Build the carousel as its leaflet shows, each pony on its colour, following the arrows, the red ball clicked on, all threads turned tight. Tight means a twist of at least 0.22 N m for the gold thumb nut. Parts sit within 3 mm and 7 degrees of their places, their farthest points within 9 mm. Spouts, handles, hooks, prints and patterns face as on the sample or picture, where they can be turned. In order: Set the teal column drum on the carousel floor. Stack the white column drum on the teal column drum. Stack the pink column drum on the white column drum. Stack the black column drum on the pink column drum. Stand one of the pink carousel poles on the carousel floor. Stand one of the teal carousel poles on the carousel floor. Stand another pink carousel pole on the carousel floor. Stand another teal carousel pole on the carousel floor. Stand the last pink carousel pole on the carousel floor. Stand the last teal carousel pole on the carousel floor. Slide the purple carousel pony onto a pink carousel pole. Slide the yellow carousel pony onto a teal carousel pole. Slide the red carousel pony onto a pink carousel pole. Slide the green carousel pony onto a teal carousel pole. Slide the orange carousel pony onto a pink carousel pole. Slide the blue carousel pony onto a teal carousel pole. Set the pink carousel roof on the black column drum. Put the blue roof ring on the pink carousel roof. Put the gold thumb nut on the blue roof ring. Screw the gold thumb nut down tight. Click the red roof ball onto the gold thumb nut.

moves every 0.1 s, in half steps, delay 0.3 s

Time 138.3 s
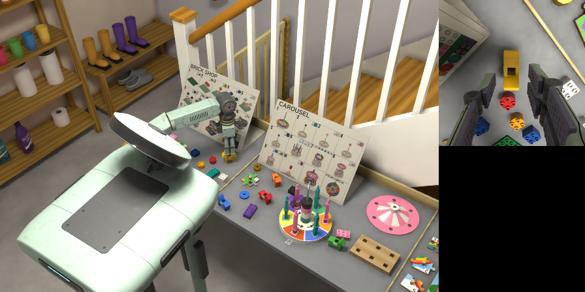C542 R485837625500600500514500401042e406783583

R500546500500500500492
R500542500
R500526500
R500512500
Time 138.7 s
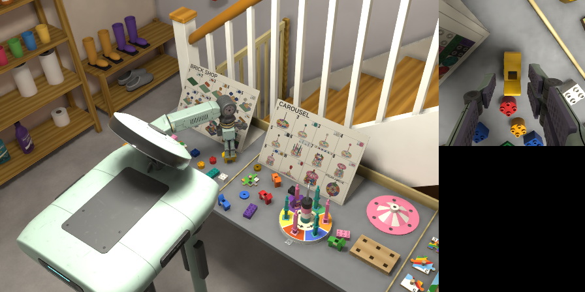C542 R485845625500600500514500401040e405786583

hold
R500500500
R500500500500500500484
hold
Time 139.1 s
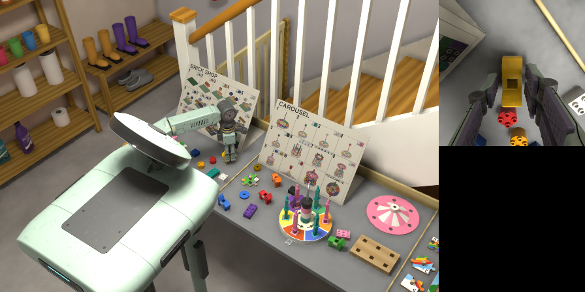C542 R485847625500600500514500401034e405788583

hold
hold
hold
hold
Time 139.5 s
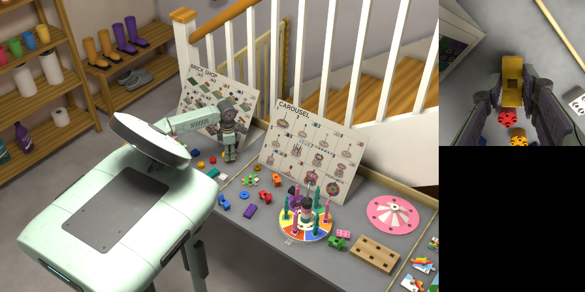C542 R485847625500600500514500401024e405788583

hold
R500500500500500500490
hold
hold
hold
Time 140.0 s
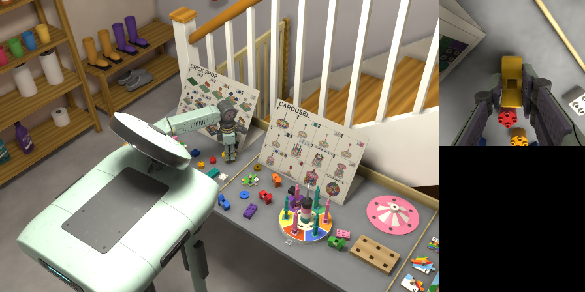C542 R485847625500600500514500401024e405788583

hold
R502488500
R503474495
R514458477500492500500
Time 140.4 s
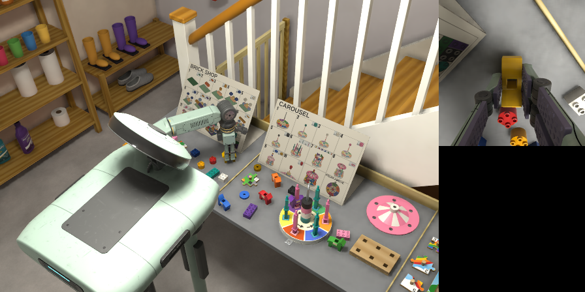C542 R485847625500600500514500401023e405788583

R527450454500484500500
R542446434500474500500
R548450423500466500500
R552454416498462500500
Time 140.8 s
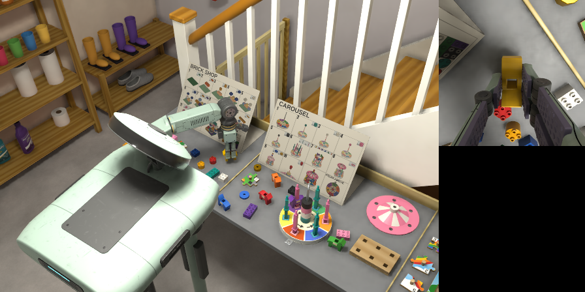C542 R488840620500600500519500402023e406783583

R552458414498462500500
R554460412498462500500e533466501
R555462411500462498500e537490513
R555462409500462498500e543486512
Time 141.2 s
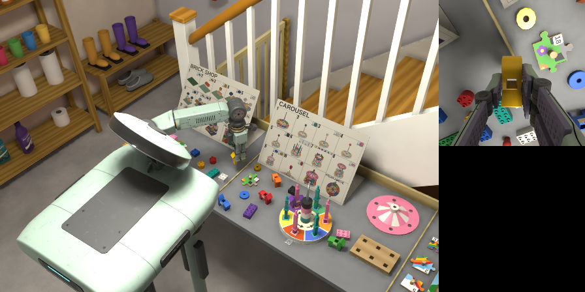C542 R498830604499600501544501410023e411774582

R554464412498462500500e549486512
R552464412498462500500e558486513
R554464414498462500500e562492516
R554462414500462500500e567486511
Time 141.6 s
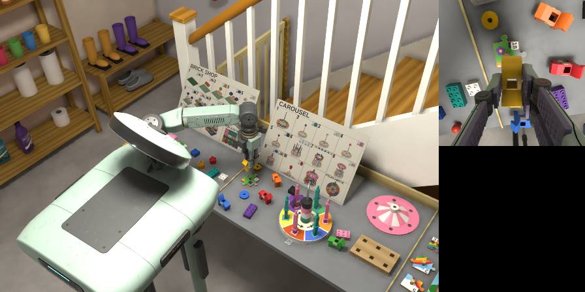C542 R509822585500600501566501425023e420770584

R554462412500462500500e573488510
R555462411500460500500e578484505
R554466414498462498500e580486502
R555468411498462498500e587488499
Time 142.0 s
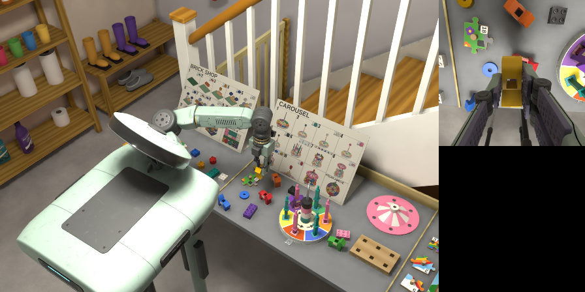C542 R522813564499600501586501449023e434767586

R554470412498464500500e591494496
R550478414500466500500e592498492
R545490428500474500500e582508494
R532504449500484498500e558512496
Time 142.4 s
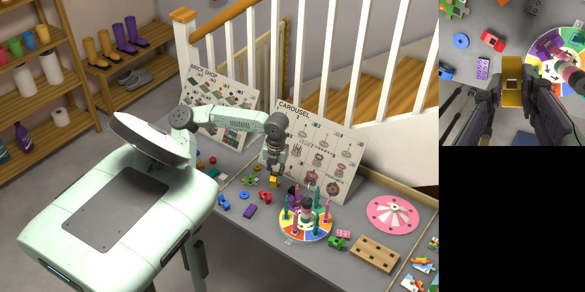C542 R533806546499600500596501473023e452764586

R517512474
R504510491
hold
R500502500
